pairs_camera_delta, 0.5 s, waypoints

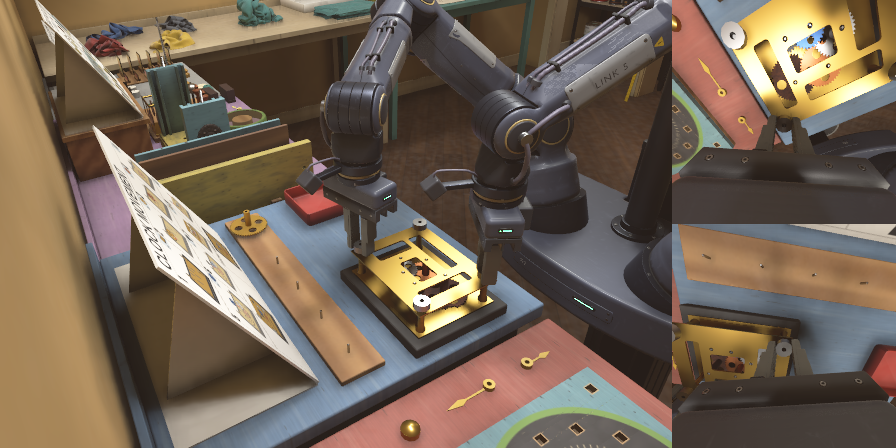R 39 30 811, 6 83 55, -68 -37 63, 21. L 218 66 741, 5 83 55, 3 -56 83, 21. Base. Camera 553, -5 -83 -55

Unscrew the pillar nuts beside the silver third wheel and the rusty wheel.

R: position x=+0 y=+0 z=+0 rotation rx=-0.5 ry=-7.5 rz=-5.0 grip=+11 | L: position x=+0 y=+1 z=+0 rotation rx=-0.5 ry=-7.5 rz=-5.0 grip=+11 | base forward=+0 left=+0 turn_left=+0.0
